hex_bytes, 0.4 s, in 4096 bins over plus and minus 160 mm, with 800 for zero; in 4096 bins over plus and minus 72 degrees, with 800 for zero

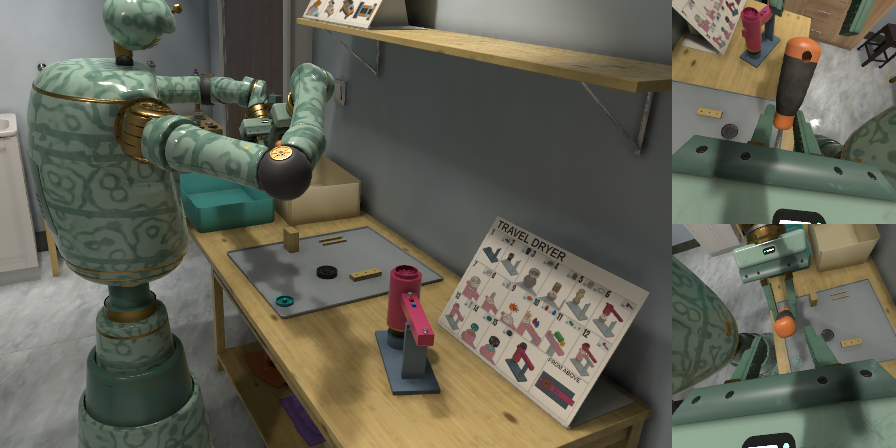R -108 362 1400, -31 72 62, 89 0 45, 56. L -141 440 1472, 32 70 -63, -89 0 -46, 26. Base. Camera 792, 1 38 93, 100 -3 0

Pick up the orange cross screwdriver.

82781DA998017D57FE7E0800800800800800800FF9800800800
